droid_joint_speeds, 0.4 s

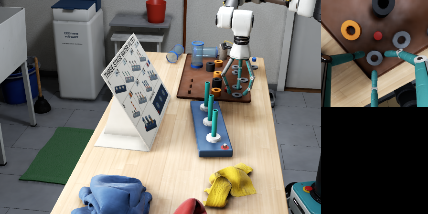R joints 100 56 -99 121 -91 84 59, 413 -172 851, 0 0 -100, -99 -11 0, 53, tips 0 -33 199, 29 17 200, -28 16 200. Torso joints 280. Base. Camera 1021 1438 1642, -16 -88 -46, -98 18 0

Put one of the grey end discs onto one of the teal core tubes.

[-0.04, 0.00, -0.01, 0.00, -0.04, -0.03, 0.00, 0.70, 0.000, 0.000, 0.000, 0.000, 0.000, 0.000, 0.000, 0.000, 0.000, 0.000, 0.000, 0.000, 0.000]
